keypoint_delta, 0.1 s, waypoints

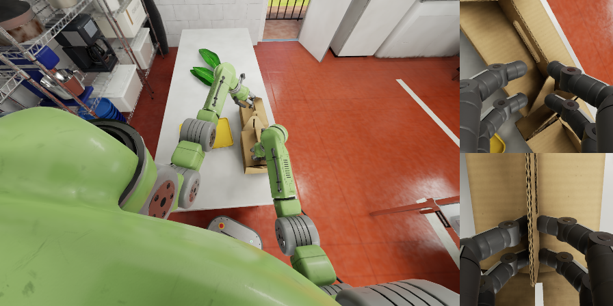R 152 687 370, -1 97 24, 100 -1 8, 0, tips 18 -8 144, 18 7 142, -18 8 143, -18 -8 143. L 99 603 649, 48 84 25, 82 -33 -47, 18, tips 19 17 147, 18 -17 147, -18 -17 147, -18 17 147. Base. Camera 819, 0 87 49, 100 0 0

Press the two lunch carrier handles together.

R500505500500500500500500500t500509496i500489495m500489495r500510495 L500500500505498498497501502t500500500i500500500m500500500r500500500 B500501500
